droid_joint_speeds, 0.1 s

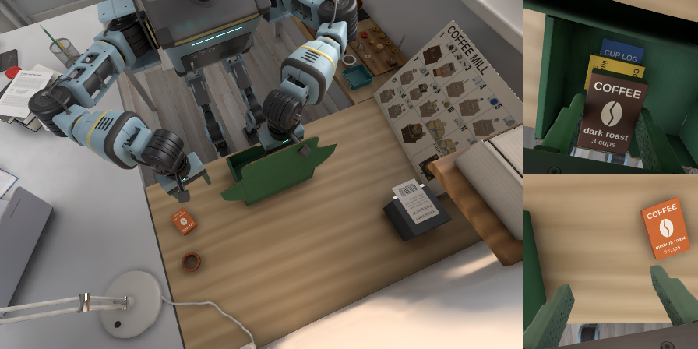R joints 139 42 -97 90 97 -89 37, 591 -245 112, 7 1 -100, 18 -98 0, 77. L joints 140 9 -100 70 106 -87 60, 596 27 113, 0 -1 -100, 1 -100 1, 49. Torso joints 263. Base. Camera 934 -140 816, -39 11 -91, 41 91 -6

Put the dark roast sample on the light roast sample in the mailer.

[-0.16, 0.19, -0.06, -0.57, -0.02, -0.03, -1.10, 0.30, -0.02, -0.04, -0.01, -0.04, -0.01, 0.00, 0.00, 0.59, 0.008, 0.000, 0.000, 0.00]
